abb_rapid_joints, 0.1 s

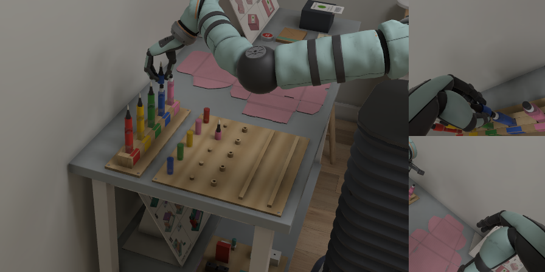R joints 116 76 -70 124 -123 106 -139, 419 -157 423, 0 0 -100, 100 0 0, 81, tips 13 -10 103, 18 89 104, 3 90 105. L joints 68 39 -52 74 68 -108 113, 638 223 143, -1 0 -100, -79 -61 0, 10, tips 13 -26 104, 20 -49 105, 5 -49 105. Torso joints 273. Base. Camera -19 1213 765, 39 -73 -56, -87 -50 5
T_ROB_R: MoveAbsJ [115.9,75.9,-70.0,123.6,-123.1,106.0,-138.6], vmax, fine, tool0;
T_ROB_R: g_MoveTo 80.6;
T_ROB_R: Set_thumb [12.6,-10.3,103.3];
T_ROB_R: Set_index [17.8,89.0,104.3];
T_ROB_R: Set_middle [3.4,89.6,105.3];
T_ROB_L: MoveAbsJ [67.6,38.7,-51.5,74.5,67.5,-107.6,113.5], vmax, fine, tool0;
T_ROB_L: g_MoveTo 10.5;
T_ROB_L: Set_thumb [12.8,-26.4,104.4];
T_ROB_L: Set_index [20.1,-49.4,105.0];
T_ROB_L: Set_middle [5.4,-49.5,104.8];
Set_torso [272.9];
Set_base [0.0,0.0,0.0];

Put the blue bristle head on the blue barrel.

T_ROB_L: MoveAbsJ [67.4,38.5,-51.7,74.3,67.2,-107.3,113.5], vmax, fine, tool0;
T_ROB_L: g_MoveTo 0.0;
T_ROB_L: Set_thumb [13.7,-33.1,102.7];
T_ROB_L: Set_index [19.3,-45.4,103.6];
T_ROB_L: Set_middle [5.2,-47.3,103.8];
Set_base [0.1,-0.1,0.0];
